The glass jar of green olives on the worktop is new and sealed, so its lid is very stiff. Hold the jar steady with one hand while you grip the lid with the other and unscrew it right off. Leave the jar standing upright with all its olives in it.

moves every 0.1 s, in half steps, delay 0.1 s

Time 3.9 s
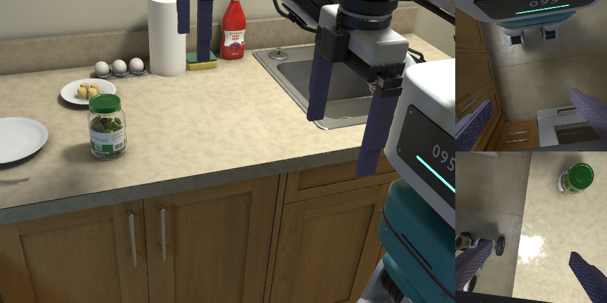C535 R488607494500600500467500594128e535559438 L543600399500600500533500406128e584546338

hold
R494504502500502500500 L494508508506496498500
R485508505500504500500 L486518522513488495500
R467518509501506502500 L472536540525478493500
R452526513499508504500 L459552559537470489500
R446530515499510504500 L452560570544464487500e460542476
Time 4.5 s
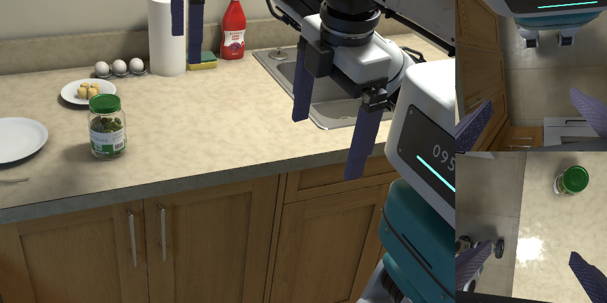C535 R483609495499600500470500596128e533561440 L539606406503599515545512411128e581549336

R445530517499512504500 L448560576546462486500e461544473
R445530517499512504500 L448558576547462488500e460550472
R445530517499512504500 L446558574547462488500e462556471
R444530515499512504500 L445558572547460488500
R444532515499512504500 L444556571547460488500
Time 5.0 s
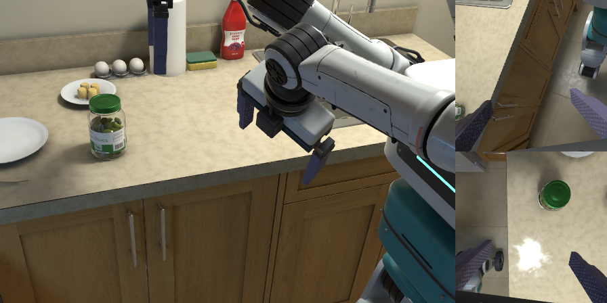C535 R468618500496600500482499598128e524566449 L525623427503583556575535444128e569562330

R446532515499512504500 L442556571547462488500
R446532515499510504500 L442554569547462488500
R446534515499510504500 L441554567547460488500
R446534515500512506500 L441554567547460488500
R449536512498512507500 L440554566547462488500
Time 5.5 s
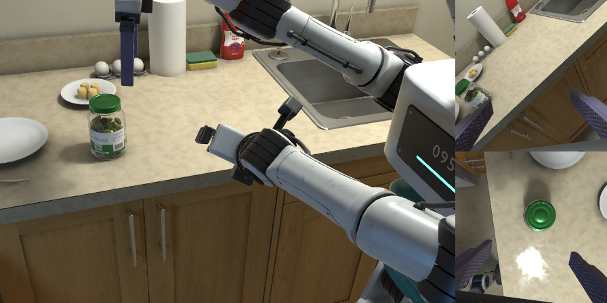C535 R452627504493600500493499600128e517574460 L509638446485552584592538493128e558583327

R452538508498510505500 L439554562547460488500
R462532505499508504500 L439554562547460488500
R476522504501506502500 L439554562547462488500
R487512500 L442550559545462488500
R496504499499500503500 L443548554543462489500
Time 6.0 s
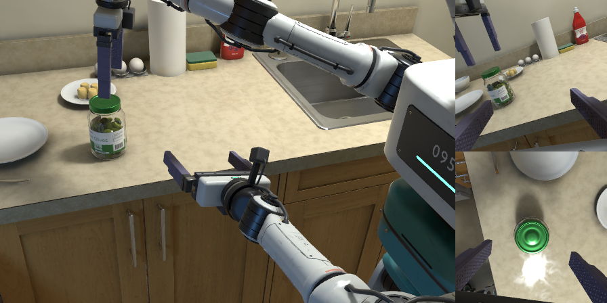C535 R442635506491600500501500600128e514582470 L492653464457517589590518540128e552620336

L453542542535468492500
L466532525523478494500
L481518513514486497500
L493508505
L498502501
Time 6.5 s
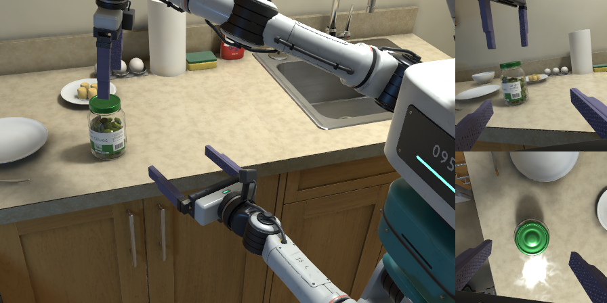C535 R442636506489599500501500600128e514582470 L483662472440500580580500560128e564656355

hold
hold
R494516500
R485534501
R482552502
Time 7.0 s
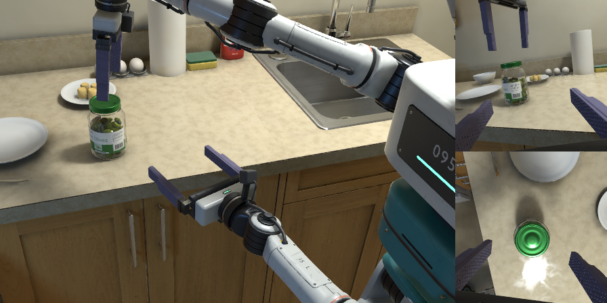C535 R441638506489599500501500600128e513583470 L483662472439500579579501561128e565657356

R484560502
R491548499
R497530499
R499512498
R500504500
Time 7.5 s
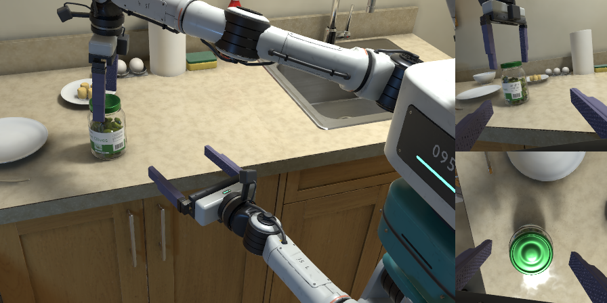C535 R439650506490599500501500600128e511590471 L483662472439500579579501561128e565657356

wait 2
R500500500500502500460
R500500500500502500460
R500500500500500500460
hold
R500500500500500500460
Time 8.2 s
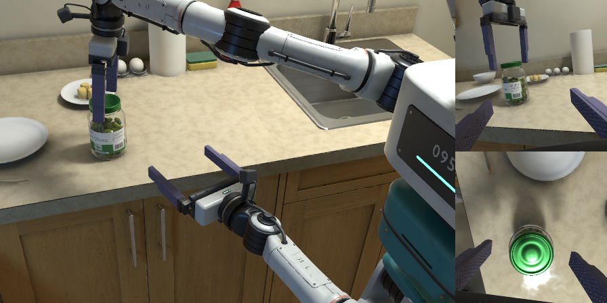C535 R439650506489599500501500600122e511590470 L483662472439500579579501561128e565657356

R500500500500500500460
R500500500500500500460
R500500500500500500490
R500496500500500500490
R500484500500500500490
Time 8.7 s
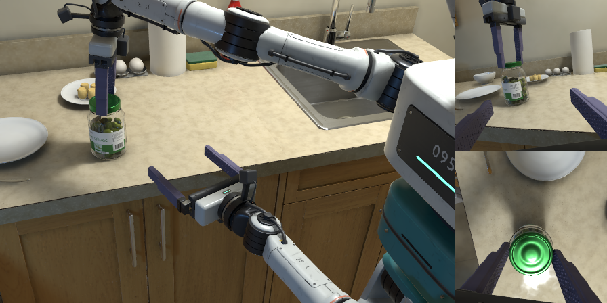C535 R439650506489599500501500600070e511590470 L483662472439500579579501561128e565657356

R500468500
R500456500
R501454497
R502470499
hold
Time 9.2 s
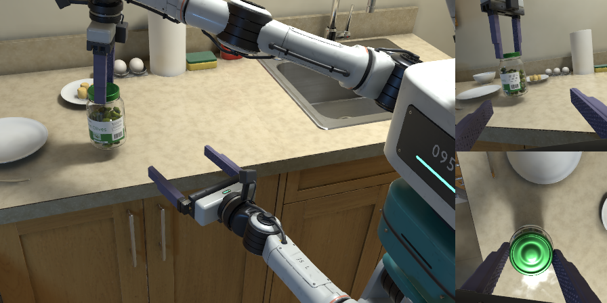C535 R438642506489599500501500600070e512588474 L483662472439500580580501561128e565657356

hold
hold
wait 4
Re502490506
Re505482509
Re505482509
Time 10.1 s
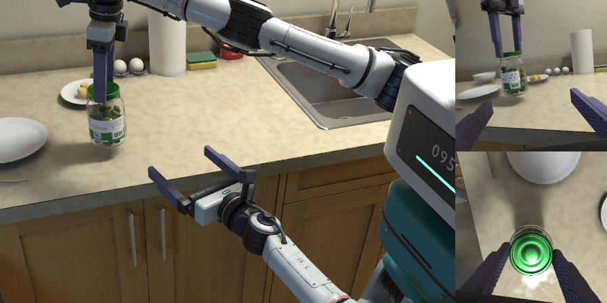C535 R438642506490599500501500600070e513587474 L483662472439500579579501561128e565657356

Re506484511
R500496500e507486513
Re507486513
Re507486513
Re507486514
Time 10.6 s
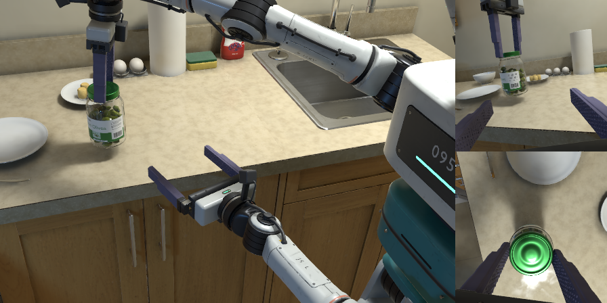C535 R438642506490599500501500600070e514583477 L483662472439500580580501561128e565657356

R505494496
R515494488e513462483
R531494479e523440462
R550494468e533426444
R565494462e543426436
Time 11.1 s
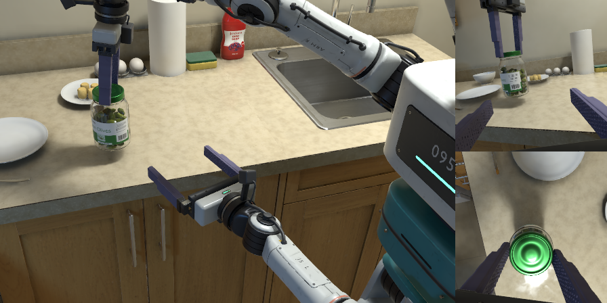C535 R443642503489599500501500600070e518574474 L483662472439500580580501561128e565657356

R574494457e548432438
R579494453e553438441
R579496449e554446443
R579496447e555456447
R574496444e556464448
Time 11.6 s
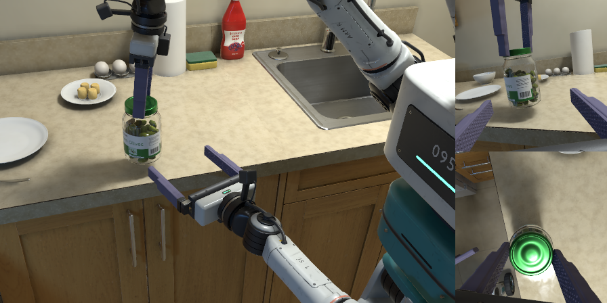C535 R463642490488599500501500600070e532555456 L483662472439500580580501561128e565657356

R570496441e556470448
R567494436e555476447
R564494435e556482448
R555496438e552488454
R544496444e544494461
